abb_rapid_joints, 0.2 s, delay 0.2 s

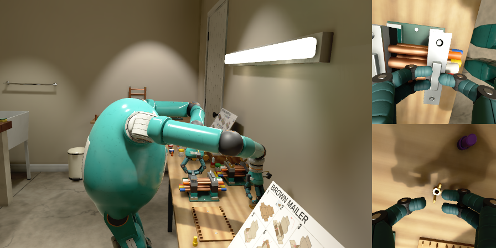R joints 82 56 -83 85 89 -73 130, 515 -234 34, -1 0 -100, 12 -99 0, 22, tips 0 -20 129, 12 19 130, -12 19 130. L joints 97 27 -82 116 -93 80 -76, 283 -45 107, -3 -2 -100, -100 8 3, 9, tips 0 15 129, 12 -10 130, -12 -12 129. Torso joints 477. Base. Camera -98 -1307 607, 25 95 -19, 97 -25 3
T_ROB_R: MoveAbsJ [81.9,56.1,-83.0,85.3,88.6,-72.5,129.7], vmax, fine, tool0;
T_ROB_R: g_MoveTo 22.1;
T_ROB_R: Set_thumb [0.0,-20.3,129.2];
T_ROB_R: Set_index [11.5,19.0,130.3];
T_ROB_R: Set_middle [-11.5,18.8,130.3];
T_ROB_L: MoveAbsJ [97.2,26.8,-82.1,115.9,-92.7,80.0,-76.0], vmax, fine, tool0;
T_ROB_L: g_MoveTo 9.2;
T_ROB_L: Set_thumb [0.0,15.2,129.3];
T_ROB_L: Set_index [11.5,-10.2,130.4];
T_ROB_L: Set_middle [-11.5,-11.9,129.1];
Set_torso [476.9];
Set_base [0.0,0.0,0.0];

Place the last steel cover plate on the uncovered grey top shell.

T_ROB_R: g_MoveTo 21.6;
T_ROB_R: Set_thumb [0.0,-19.4,128.7];
T_ROB_R: Set_index [11.5,18.5,130.4];
T_ROB_R: Set_middle [-11.5,18.5,130.4];
T_ROB_L: MoveAbsJ [96.2,26.3,-83.2,115.5,-94.2,79.3,-76.0], vmax, fine, tool0;
T_ROB_L: g_MoveTo 0.0;
T_ROB_L: Set_thumb [0.0,7.9,125.9];
T_ROB_L: Set_index [11.5,-1.1,125.0];
T_ROB_L: Set_middle [-11.5,-6.5,126.2];
Set_base [-0.1,-0.1,0.0];
